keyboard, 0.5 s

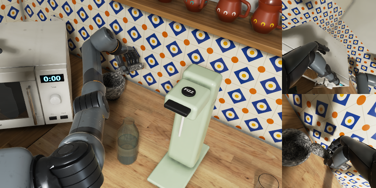R -5 746 1059, 39 91 -16, 40 0 92, 19, tips 17 28 123, 25 65 124, 6 62 124, -14 62 121. L -448 527 833, 78 40 49, 61 -26 -75, 96, tips 17 13 122, 29 -106 124, 6 -107 125, -18 -107 121. Camera 1831, 4 64 77, 100 -6 0

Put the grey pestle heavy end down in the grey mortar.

R> a18 r3 w16 k1 q21 l1 x14 ring 0 -2 -1
